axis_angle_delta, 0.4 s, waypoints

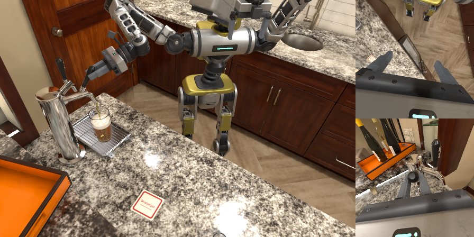R 315 -567 357, 35 -88 -31, -93 -37 0, 23. L 289 -1 466, 0 0 -100, 0 100 0, 110. Camera 1110 -411 881, -70 15 -69, 17 98 4

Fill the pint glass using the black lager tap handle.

right position: 0.1 -0.3 0.1; rotation: 0.81 0.59 0.07 0.1; gripper: 0.0
left position: 0.0 0.0 0.0
